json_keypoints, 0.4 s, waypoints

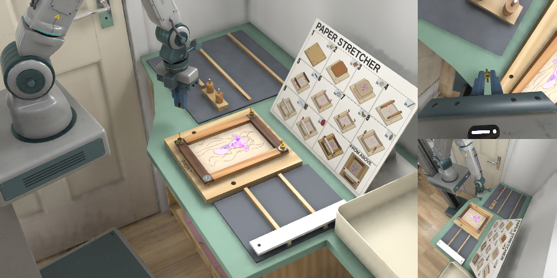R 431 -55 78, 0 0 -100, 37 -93 0, 12. Base. Camera -226 -1227 1065, 41 65 -64, 81 -58 -7
{"arm": {"points": [430.8, -54.7, 198.2, 424.7, -40.0, 78.2, 436.4, -69.4, 78.2]}, "base": [0.0, 0.0, 0.000]}

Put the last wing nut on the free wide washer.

{"arm": {"points": [379.8, -193.1, 197.8, 379.6, -183.4, 77.8, 378.2, -203.5, 77.9]}}
